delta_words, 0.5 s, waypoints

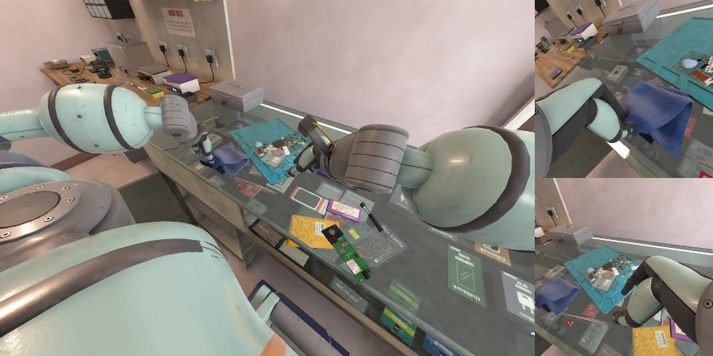R 61 284 311, -53 80 28, 48 1 88, 19, tips 15 23 125, 15 71 126, 6 43 74, -10 41 66. L -184 368 439, 12 99 0, 33 -4 -94, 0, tips 17 -38 124, 16 -56 124, 6 -45 63, -10 -44 55. Camera 416, -1 72 69, 100 1 0

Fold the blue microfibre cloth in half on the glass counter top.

R left 86 down 31 away 52 tipaway 3 tipleft 5 close 1t500499500i500500500m500500500r500500500 L right 3 up 11 away 10 tipaway 1 cw 20 tipright 6t501486495i503512495m500500500r500501500
